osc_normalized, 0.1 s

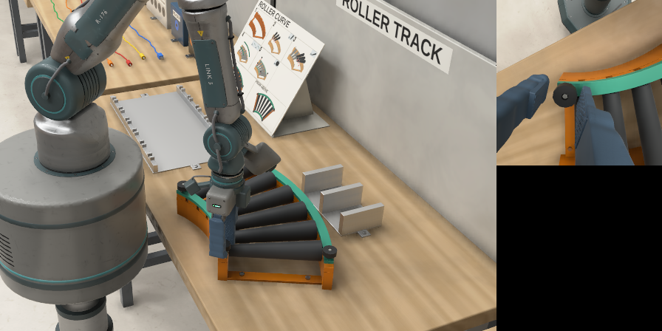R 197 -322 935, 0 0 -100, 85 53 0, 41. Base. Camera -534 -1235 1838, 56 65 -52, 77 -64 3

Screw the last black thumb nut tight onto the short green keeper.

[-0.021, 0.018, -0.001, 0.006, 0.001, 0.350, 0.10, 0.000, 0.000, 0.000]
